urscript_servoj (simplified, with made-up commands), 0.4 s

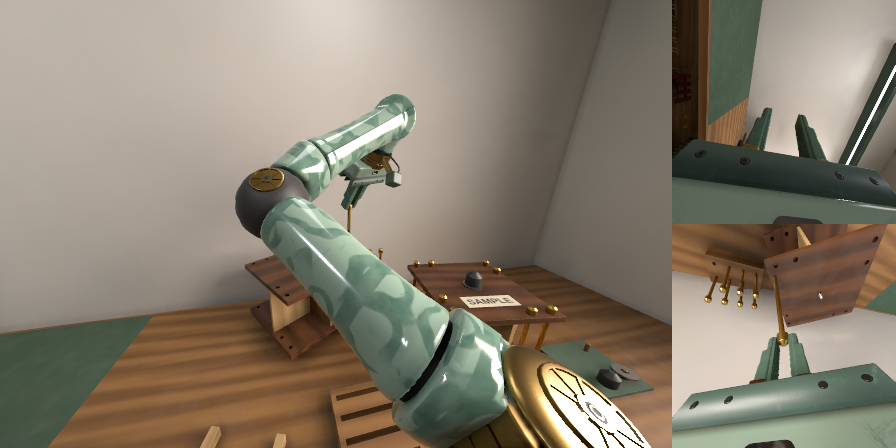R joints 130 3 61 96 40 142 45, 440 -574 1125, 49 -17 -85, 32 95 0, 14. L joints 120 103 -107 97 -13 52 -19, 532 475 1007, 77 -63 0, 0 1 100, 34. Torso joints 169. Base. Head -60 18. Camera 194 -81 1245, 48 -83 -30, -87 -50 0
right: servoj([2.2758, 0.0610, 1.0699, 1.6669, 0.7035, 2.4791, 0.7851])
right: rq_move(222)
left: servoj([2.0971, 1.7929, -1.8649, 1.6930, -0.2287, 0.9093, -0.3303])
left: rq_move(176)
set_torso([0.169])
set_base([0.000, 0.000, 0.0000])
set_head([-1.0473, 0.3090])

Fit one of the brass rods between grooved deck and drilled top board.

right: servoj([2.2732, 0.0302, 1.0735, 1.6903, 0.6916, 2.4794, 0.7808])
right: rq_move(255)
left: servoj([2.0974, 1.7929, -1.8655, 1.6925, -0.2283, 0.9105, -0.3314])
set_base([0.000, 0.000, 0.0001])
set_head([-1.0446, 0.3094])
